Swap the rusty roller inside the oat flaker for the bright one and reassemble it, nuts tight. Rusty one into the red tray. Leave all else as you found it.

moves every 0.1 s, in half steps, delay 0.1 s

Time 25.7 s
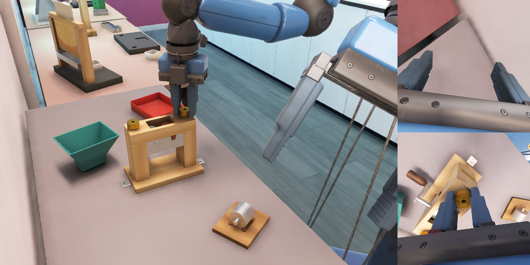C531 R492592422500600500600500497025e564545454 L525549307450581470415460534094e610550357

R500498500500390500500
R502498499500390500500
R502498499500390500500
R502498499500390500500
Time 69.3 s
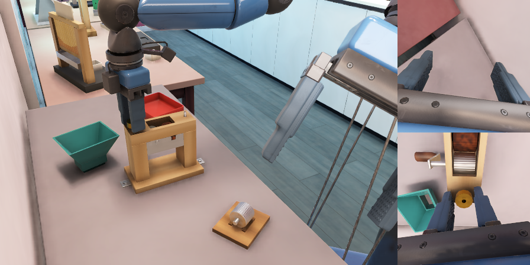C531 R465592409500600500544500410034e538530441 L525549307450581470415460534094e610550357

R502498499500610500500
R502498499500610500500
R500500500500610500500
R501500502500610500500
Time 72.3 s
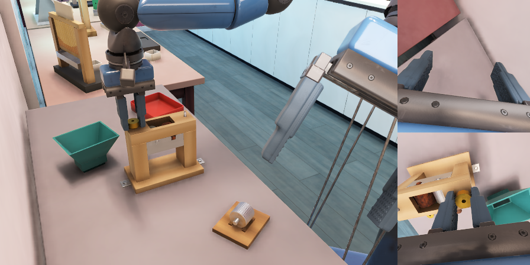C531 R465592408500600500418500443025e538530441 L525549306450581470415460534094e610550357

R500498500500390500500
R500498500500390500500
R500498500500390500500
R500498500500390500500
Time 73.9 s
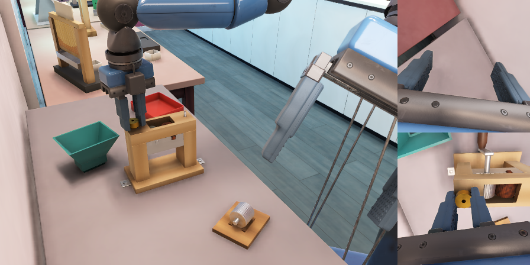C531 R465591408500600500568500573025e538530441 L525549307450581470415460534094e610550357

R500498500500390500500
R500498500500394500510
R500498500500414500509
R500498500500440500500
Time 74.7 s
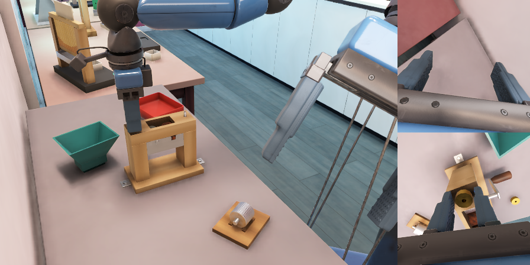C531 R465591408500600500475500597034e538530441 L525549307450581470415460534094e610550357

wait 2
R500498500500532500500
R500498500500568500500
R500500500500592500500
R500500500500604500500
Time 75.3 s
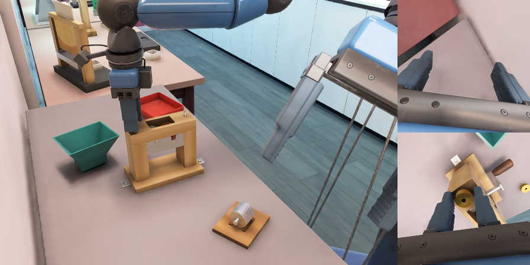C531 R465591408500600500519500598034e538530441 L525549307450581470415460534094e610550357

R500500500500608500500
R500498500500610500500
R500498500500610500500
R500500500500610500500
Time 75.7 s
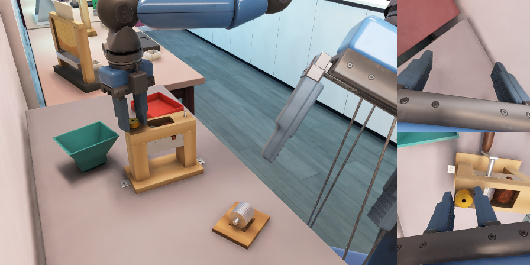C531 R465591408500600500585500553034e538530441 L525549307450581470415460534094e610550357

R501500502500610500500
R501500502500610500500
R500500500500610500500
R500500500500610500500
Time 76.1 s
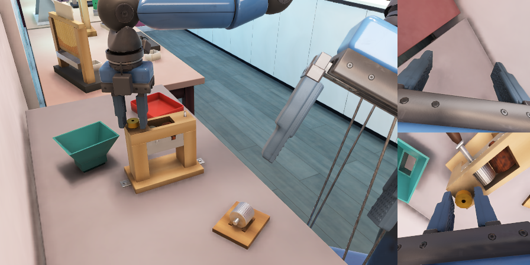C531 R465591409500600500596500472034e538530442 L525549307450581470415460534094e610550357

R500498500500610500500
R500498500500610500500
R502500499500610500500
R502500499500610500500
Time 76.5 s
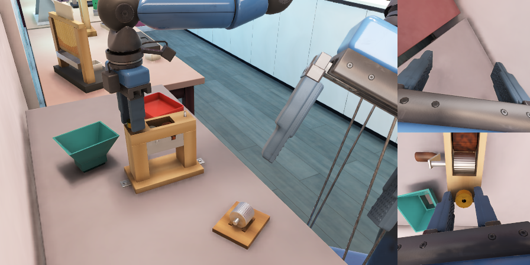C531 R465591408500600500543500410034e538530441 L525549307450581470415460534094e610550357

R500500500500608500500
R500498500500610500500
R500498500500610500500
R500500500500610500500
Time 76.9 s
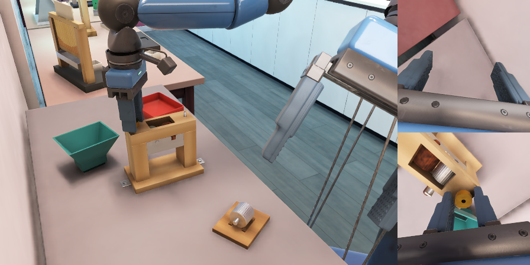C531 R465591408500600500453500412034e538530441 L525549307450581470415460534094e610550357

R501500502500610500500
R501498502498610501500
R500500500498610501500
R500500500500610500500
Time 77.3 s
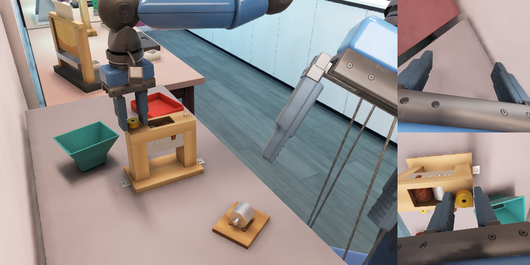C531 R465591408500600500406500466034e538530442 L525549307450581470415460534094e610550357

R500500500500608500500
R500498500500608500500
R500500500500610500500
R500500500500606500481
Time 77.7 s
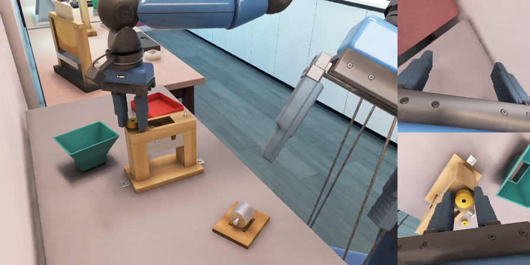C531 R465591408500600500412500547034e538530441 L525549307450581470415460534094e610550357

R500498500500586500500
R500498500500560500500
R500500500500532500500
hold
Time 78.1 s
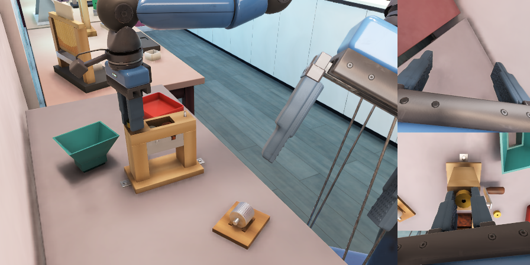C531 R465591408500600500443500582025e538529441 L525549307450581470415460534094e610550357

hold
R500500500500500500490
hold
R501500502500494500500
R501500502500466500500
R500500500500434500500
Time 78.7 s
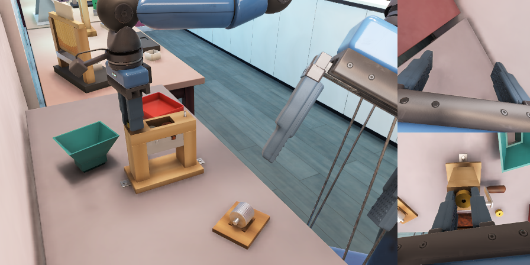C531 R465591408500600500440500580025e538530441 L525549306450581470415460534094e610550357

R500500500500410500500
R500500500500398500500
R500500500500392500500
R500500500500390500500
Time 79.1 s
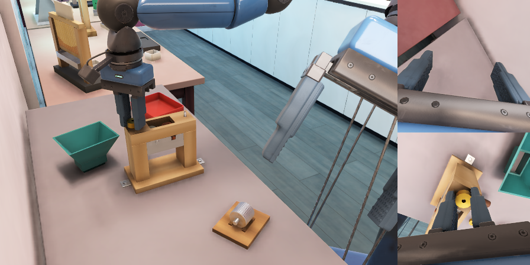C531 R465591408500600500401500512025e538530441 L525549307450581470415460534094e610550357

R500500500500390500500
R500500500500390500500
R500500500500390500500
R500500500500390500500
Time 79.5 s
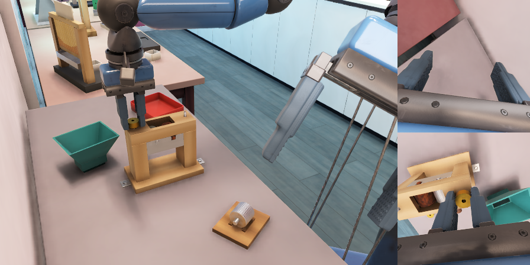C531 R465591408500600500418500442025e538530441 L525549307450581470415460534094e610550357

R500500500500390500500
R500500500500390500500
R500500500500390500500
R500500500500390500500
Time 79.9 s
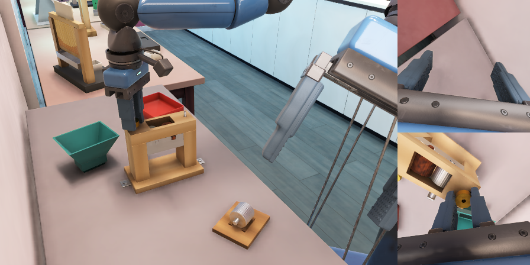C531 R465591408500600500488500401025e538530441 L525549307450581470415460534094e610550357

R500500500500390500500
R500500500500390500500
R500500500500390500500
R500500500500390500500
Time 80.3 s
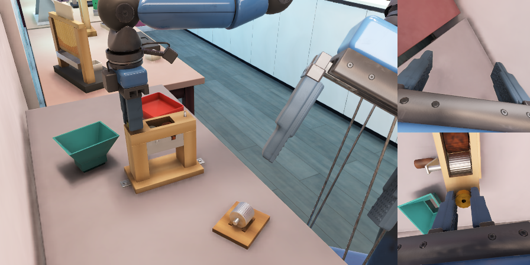C531 R465591408500600500566500424025e538530442 L525549307450581470415460534094e610550357

R500500500500390500500
R500500500500390500500
R500500500500390500500
R500500500500390500500
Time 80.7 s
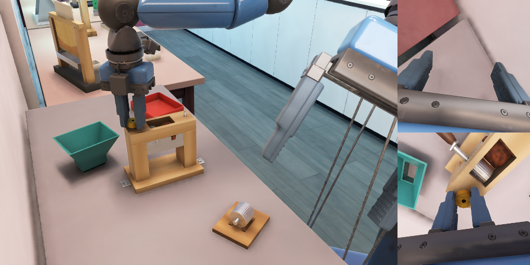C531 R465591409500600500600500498025e538530442 L525549307450581470415460534094e610550357

R500500500500390500500
R500500500500390500500
R500500500500390500500
R502500499500390500500
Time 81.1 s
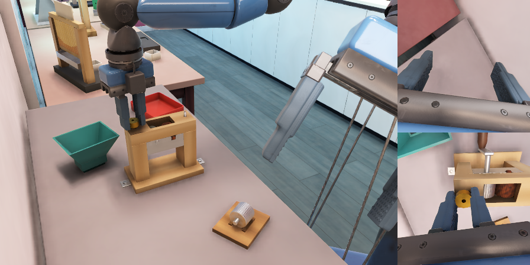C531 R465591408500600500568500573025e538530441 L525549307450581470415460534094e610550357

R502500499500390500500
R500500500500394500510
R500500500500414500509
R500500500500440500500
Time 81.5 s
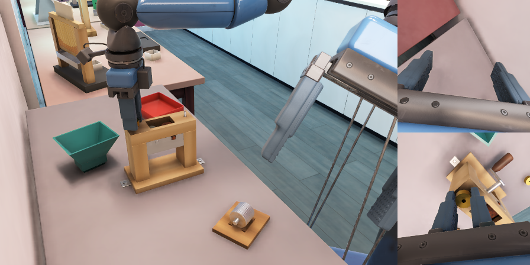C531 R465591408500600500495500600025e538529441 L525549307450581470415460534094e610550357

R500500500500468500500
hold
hold
hold
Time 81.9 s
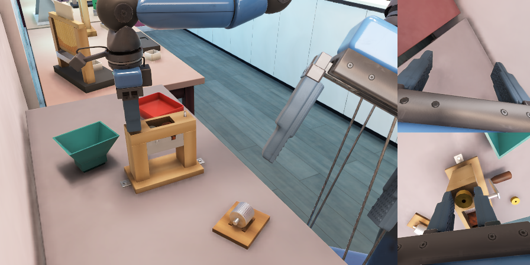C531 R465591408500600500475500597034e538529441 L525549307450581470415460534094e610550357

hold
R503498501500532500500
R501498502500568500500
R500500500500592500500
R500500500500604500500
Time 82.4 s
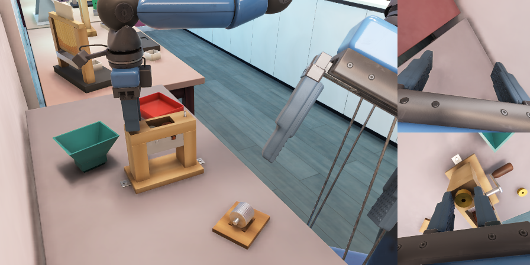C531 R465591409500600500509500600034e538530441 L525549307450581470415460534094e610550357

R500500500500608500500
R500500500500610500500
R500500500500610500500
R500498500500610500500
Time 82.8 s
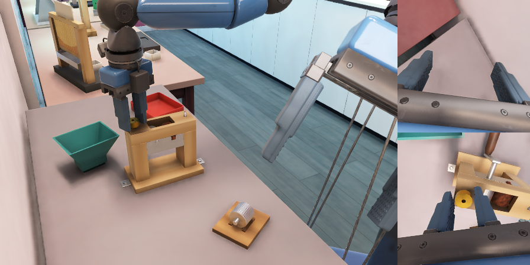C531 R465591408500600500579500561034e538530442 L525549307450581470415460534094e610550357

R500498500500610500500
R502500499500610500500
R502500499500610500500
R500500500500610500500
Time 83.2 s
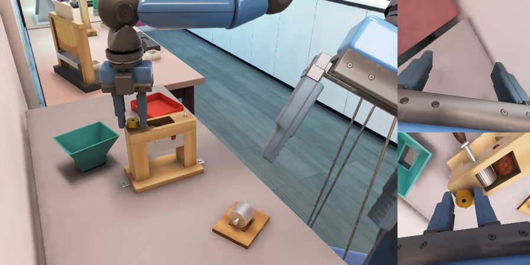C531 R465591408500600500598500482034e538530441 L525549307450581470415460534094e610550357

R501500502500610500500
R501500502500610500500
R500500500499610498500
R500498500499608498500
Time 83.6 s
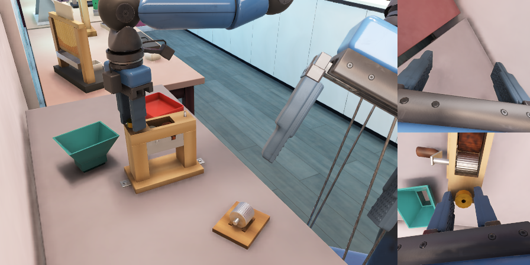C531 R465591408500600500552500415034e538530441 L525549307450581470415460534094e610550357

R500498500500608500500
R500500500500610500500
R500500500500610500500
R500498500500610500500
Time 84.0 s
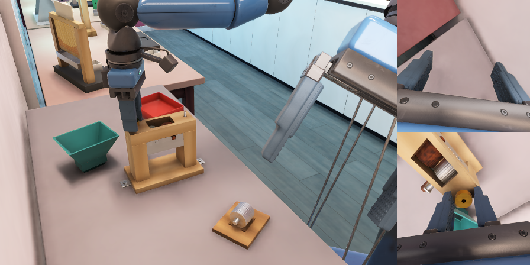C531 R465591408500600500472500404034e538530441 L525549307450581470415460534094e610550357

R500498500500610500500
R500500500500610500500
R501500502500610500500
R500498500500610500500
